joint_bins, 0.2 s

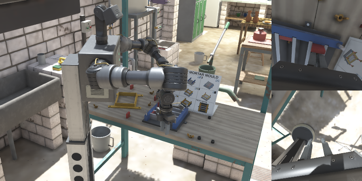R joints 103 27 -121 129 -63 -6 -25, 402 -200 1072, 0 0 -100, 53 -85 0, 32. L joints 72 53 -106 108 -64 -19 117, 411 360 928, 0 0 -100, 43 90 0, 7. Torso joints 916. Base. Camera 296 -1504 1933, -4 90 -43, 100 4 1

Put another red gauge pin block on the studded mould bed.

128 128 128 128 128 128 128 74 126 127 128 126 130 127 127 0 128 128 128 128
